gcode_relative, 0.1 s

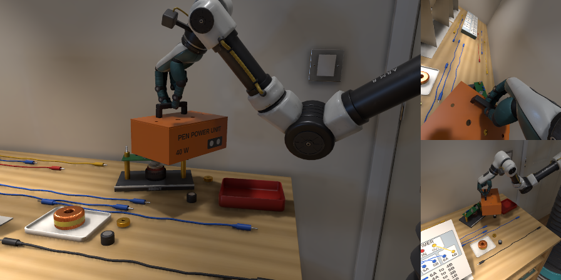R 520 -465 1049, 0 -1 -100, 75 -66 1, 7, tips 14 35 124, 22 57 126, 6 58 125, -11 43 56, -22 42 51. Base. Camera 454 262 1138, -4 -97 -23, -100 3 3

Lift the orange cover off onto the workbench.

G91 G1 X-7.6 Y17.1 Z0.0 A0.0 B0.3 C6.4 S0.0
